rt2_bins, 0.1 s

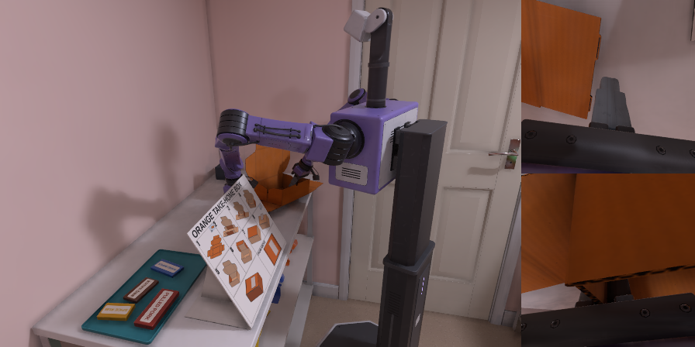R 524 -182 25, 49 12 -86, -4 99 11, 6. L 492 235 68, 1 -12 -99, -4 99 -12, 0. Base. Camera -402 1103 671, 62 -70 -34, -76 -65 -4

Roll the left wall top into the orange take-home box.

0 128 128 128 128 128 128 255 129 127 124 129 128 128 255 128 128 128
